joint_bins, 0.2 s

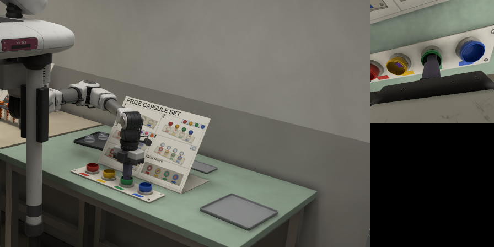R joints -9 89 95 131 94 88 64, 438 -299 892, 0 0 -100, -11 -99 0, 0. Torso joints 664. Base. Camera -1082 -1282 1610, 86 44 -26, 47 -88 10

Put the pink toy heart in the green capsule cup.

128 128 128 127 128 128 129 0 128 128 128 128
